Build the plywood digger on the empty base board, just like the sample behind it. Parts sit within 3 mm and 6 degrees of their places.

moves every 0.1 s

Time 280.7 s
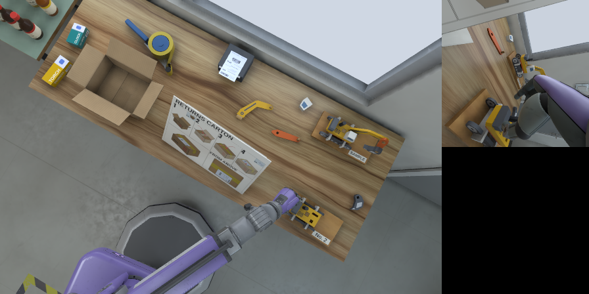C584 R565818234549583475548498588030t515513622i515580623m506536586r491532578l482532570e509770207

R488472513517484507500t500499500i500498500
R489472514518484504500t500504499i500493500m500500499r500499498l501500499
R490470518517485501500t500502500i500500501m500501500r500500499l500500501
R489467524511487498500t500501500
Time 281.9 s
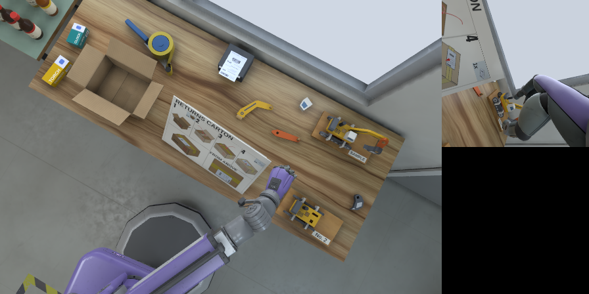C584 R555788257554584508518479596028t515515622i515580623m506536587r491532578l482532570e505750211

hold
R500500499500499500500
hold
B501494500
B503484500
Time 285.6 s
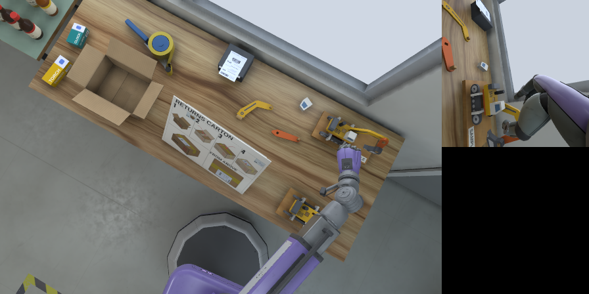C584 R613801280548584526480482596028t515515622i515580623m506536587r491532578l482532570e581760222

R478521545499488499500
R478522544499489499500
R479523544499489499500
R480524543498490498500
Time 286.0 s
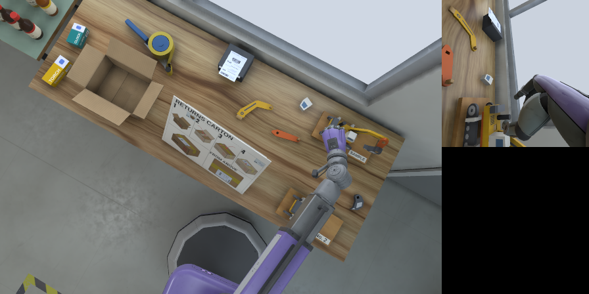C584 R604810299545584531464485592028t515515622i515580623m506536587r491532578l482532570e579767239

R480526544498490497500
R480528543498491497500
R481530542498492497500
R482533540497493497500
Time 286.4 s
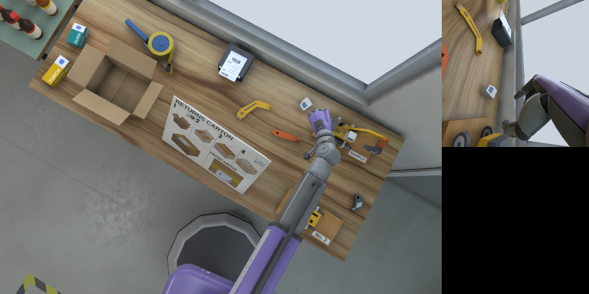C584 R595822317544583534452490587028t515515622i515580623m506536587r491532578l482532570e576777256

R484534538496493497500
R488535534496494497500
R491535529497495497500
R496530520498496498500
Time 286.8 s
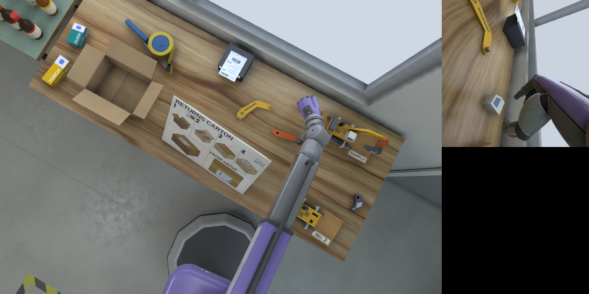C584 R590837332545583533445498583028t515515622i515580623m506536587r491532578l482532570e574788272

R499522512498497498500
R501512505
R500505501
hold
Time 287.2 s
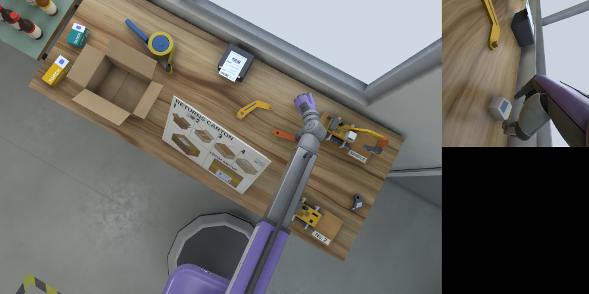C584 R590844336546583532442500582028t515515622i515580623m506536587r491532578l482532570e574794277

hold
R501499499
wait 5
R500498498
hold
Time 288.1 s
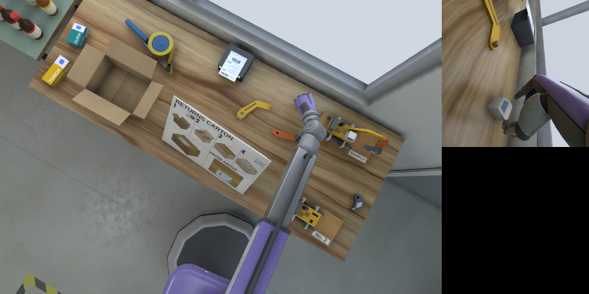C584 R590844335546583532442500582028t515515622i515580623m506536587r491532578l482532570e574794277

hold
hold
R501504500
R502508501500500501500
R503510501
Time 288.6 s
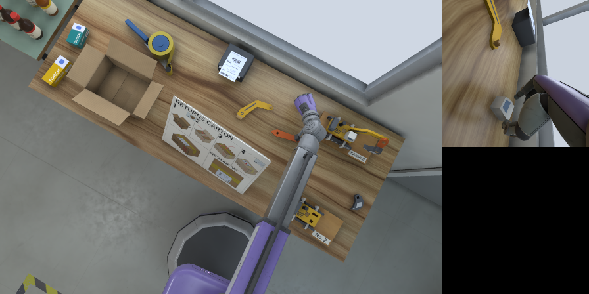C584 R590846336546583532442500582028t515515622i515580623m506536587r491532578l482532570e575795277

R503510501
R503510500
R502508500
R501504500
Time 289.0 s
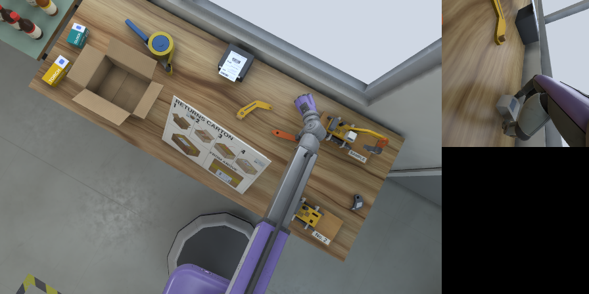C584 R591850336545583532442500582028t515515622i515580623m506536587r491532578l482532570e576799278

hold
R500499499
Rt500504500i500502500
Rt500505500i500500499
hold
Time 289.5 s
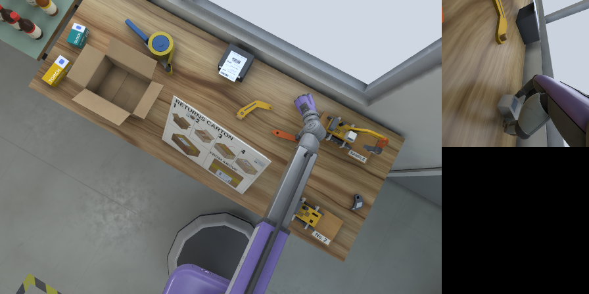C584 R591851337545583532442500582025t515519622i515580623m506536587r491532578l482532570e576800278

Ri500498500
Ri500495500
Ri500493500
Rt500501500
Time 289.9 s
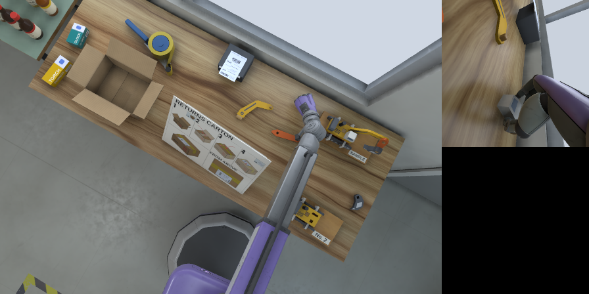C584 R591851337545583532442500582020t515520622i515575623m506536587r491532578l482532570e576800278

Rt500503500i500496500
Rt500504500
Rt500504500i500497500
Rt500503499m500500499l501500500
Rt501507498i501493499m500499497r500499496l501500497
Rt501511497i501488498m500498496l502499496
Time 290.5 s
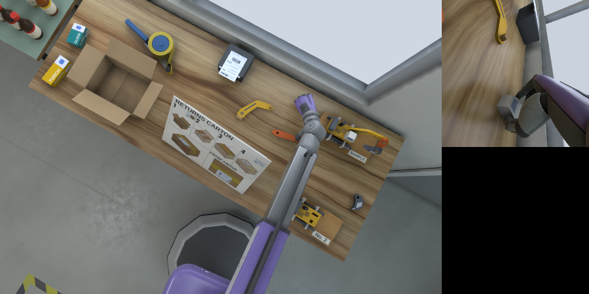C584 R591851337545583532442500582017t515522622i515573623m506536586r491531577l482532570e576800278

Rm500498496r500499496
Rt501511498m500498496r500499496l502500496
Rm500498496r500499496l502500496
Rm500499496r500499496l501499496
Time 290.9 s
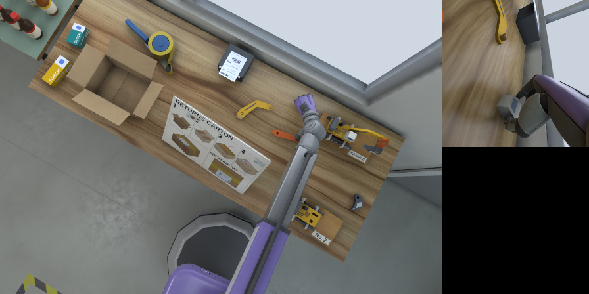C584 R591851337545583532442500582015t515522622i515572623m507533580r492530572l483531563e576800278

Rm500499496r500499496l501499496
Rm500499496r500499496l500499496
R500498499m500499496r500499496
R500493499m500499496r500499496l500501498
R500486499m500500496r500500496
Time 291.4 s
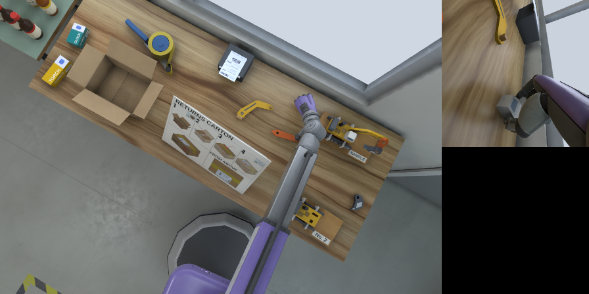C584 R591850337545583532442500582014t515522622i515572623m507532575r492528567l483530558e576799278

R500480498501501500500
R500477498503501502500
R501473497507502505500m500500497r500500497l501500500
R501471495511503509500
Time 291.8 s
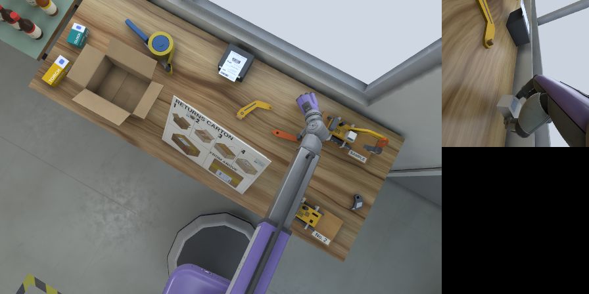C584 R591841336543583535444494583014t515522622i515572623m507532571r492529565l483531557e576793276

R501472493513503511500
R501474492514503512500
R501475491515505512500
R501474490514507512500
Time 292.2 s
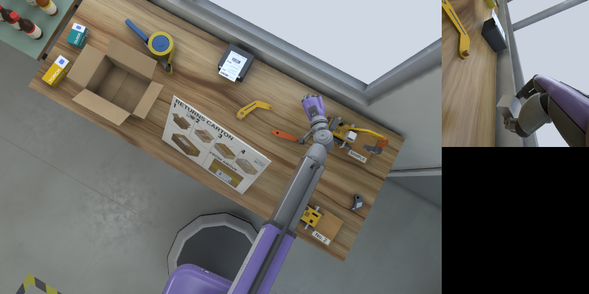C584 R591830334532581549452469582014t515522622i515572623m507532569r492529565l483531557e579790267

R500473488512509512500
R500472487510511512500
R499470486507513512500
R498468485504515511500
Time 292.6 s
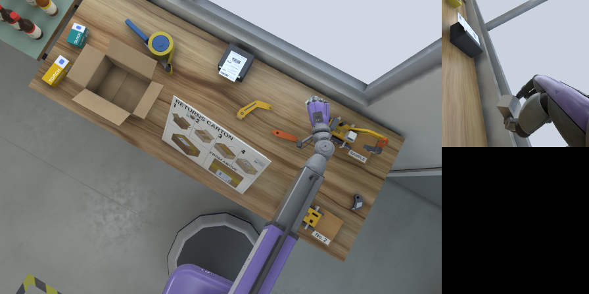C584 R591819329526579556472451582014t515522622i515572623m507532569r492529565l483531557e577786258

R498467485503515510500
R498469484503514508500t500512497
R499473486503510506500
R499480489502506503500
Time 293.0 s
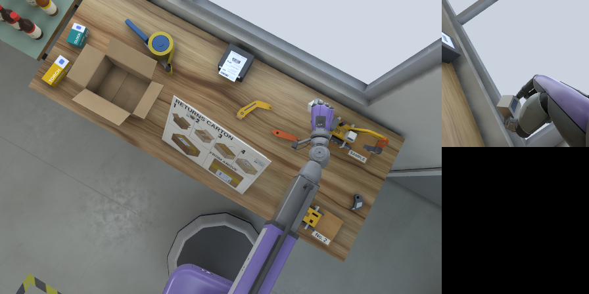C584 R590806323526580554494445584014t515522622i515572623m507532569r492529565l483531557e570776251

R500489494501503501500
hold
hold
hold
hold
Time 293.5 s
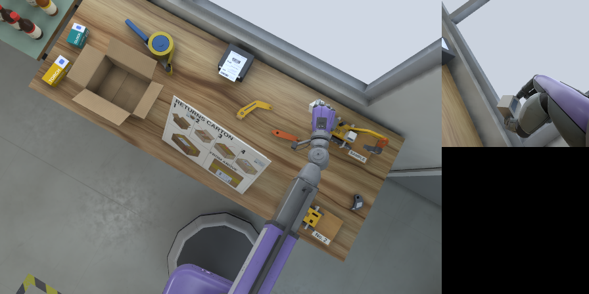C584 R590804322527580554497445583014t514523622i515572623m507532569r492529565l483531557e569774250

B497499500
B489495500
R500498498501500500500 B478490500
B467485500
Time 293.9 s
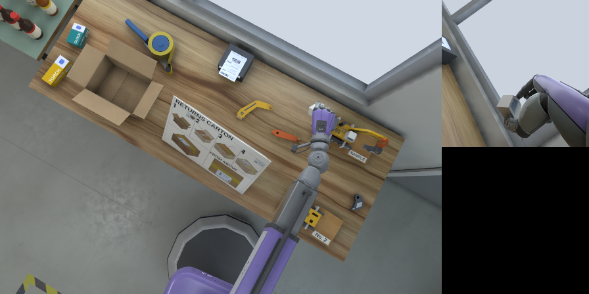C584 R590804318527580554497445583014t514523622i515572623m507532569r492529565l483531557e569774245

B457481500
B449478500
B443475500
B441474499
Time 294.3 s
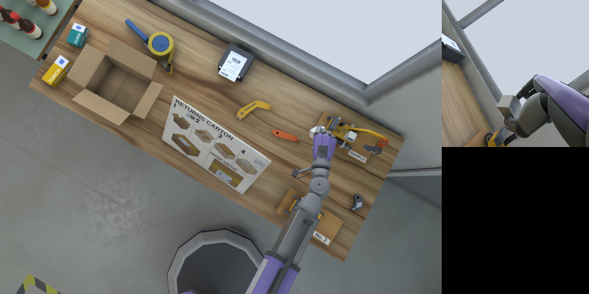C584 R590804294527579555497444583014t514523622i515572623m507532569r492529565l483531557e569774222

B441474499
B443475500
B448477500
B455480500
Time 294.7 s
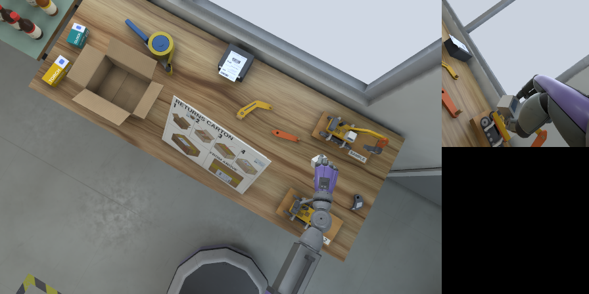C584 R591804267527579555497444583014t514523622i515572623m507532569r492529565l483531557e569774196

B464484500
B475489500
B486494500
hold
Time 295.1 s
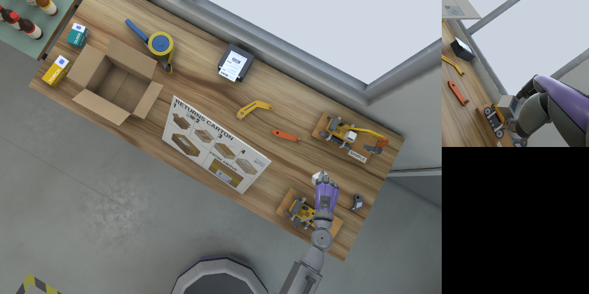C584 R591804254527579555497444583014t514523622i515572623m507532569r492529565l483531557e569774183

hold
hold
hold
hold
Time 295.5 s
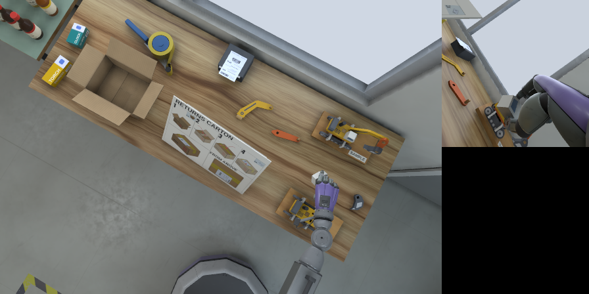C584 R591804255527579554497444583014t514523622i515572623m507532569r492529565l483531557e569774183

R500499494501503502500
R499500488503506506500
R499501481505510510500
R499501477507514513500
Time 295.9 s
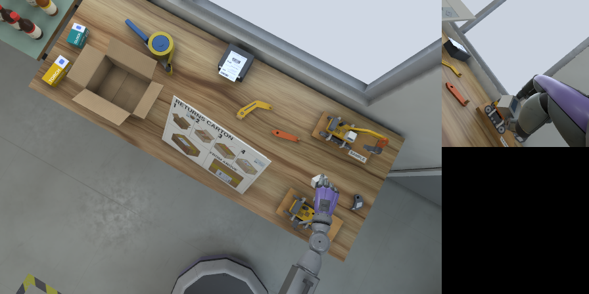C584 R591804251525579555508441581014t514523622i515572623m507532569r492529565l483531557e567776179

R499501475508517515500
R498502474509518517500
R498502475510518517500
R498503476510518517500
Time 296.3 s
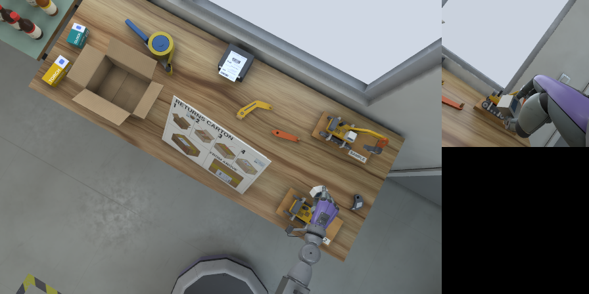C584 R590805241521577560541438566014t514523622i515572623m507532569r492529565l483531557e559778169

R499503477510519516500
R499503477510519516500t502511497
R499504478511518516500
R498505478511519516500
